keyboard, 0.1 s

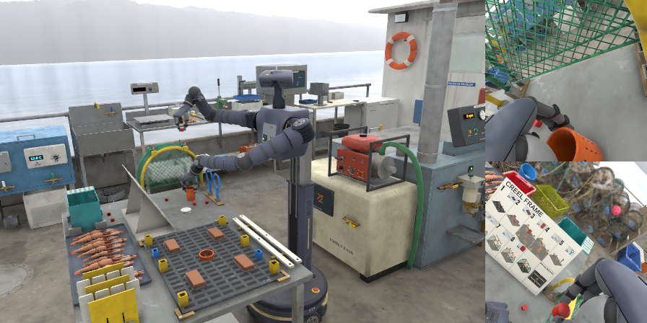R -359 403 1999, 0 100 0, -81 0 -59, 5, tips 15 33 124, 15 61 125, 7 45 64, -10 41 58, -22 41 52. L -336 769 1966, 0 100 0, 86 0 -51, 45, tips 15 -15 124, 24 -74 126, 7 -76 126, -10 -40 61, -21 -40 55. Base. Camera 829, -1 29 96, 100 3 0

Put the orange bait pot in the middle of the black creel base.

R> x5 L> x15
